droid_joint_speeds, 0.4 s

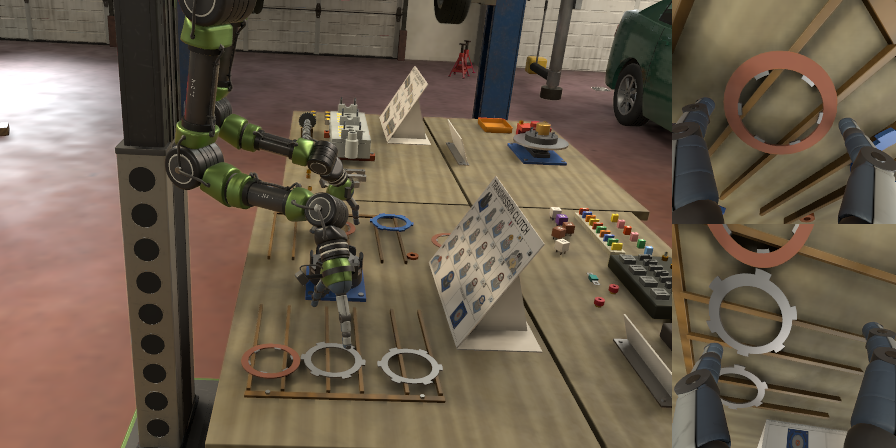R joints 29 -17 107 -29 -61 -131, 342 -419 893, 0 -1 -100, -35 94 0, 126, tips 0 -78 144, 12 88 140, -12 104 128. L joints -13 -21 101 -36 -58 -117, 365 212 842, 0 0 -100, 80 61 0, 126, tips 0 71 145, 12 -80 144, -12 -104 128. Torso joints 781. Base. Camera 293 -1649 1650, 3 92 -40, 100 -1 5

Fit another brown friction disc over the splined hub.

[0.00, 0.00, 0.00, 0.00, 0.00, 0.00, 0.00, 0.000, 0.000, 0.000, 0.000, 0.000, 0.000, 0.000, 0.000, 0.000, 0.00, 0.00, 0.00, 0.00, 0.00, 0.00, 0.00, 0.000, -0.023, 0.000, 0.000, 0.017, 0.005, 0.000, 0.000, 0.000, 0.000, 0.000, 0.000, 0.000]
